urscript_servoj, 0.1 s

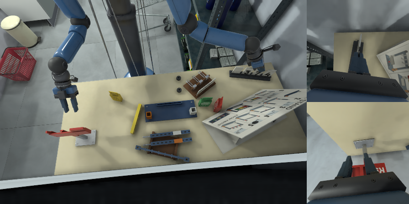R joints 8 -16 119 3 -61 -10, 482 -260 136, 67 -4 -74, -1 100 -7, 36. L joints 66 19 70 -10 -50 -165, 298 785 80, 13 63 -77, 98 -21 0, 3. Torso joints 832. Base. Camera 774 187 848, -39 -3 -92, 6 100 -6
servoj([0.1380, -0.2720, 2.0723, 0.0558, -1.0711, -0.1814]) # right
rq_move(156) # right
servoj([1.1573, 0.3281, 1.2236, -0.1694, -0.8731, -2.8803]) # left
rq_move(247) # left
set_torso([0.832])
set_base([0.000, 0.000, 0.0000])

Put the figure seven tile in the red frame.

rq_move(255) # left
set_base([0.000, 0.000, 0.0001])
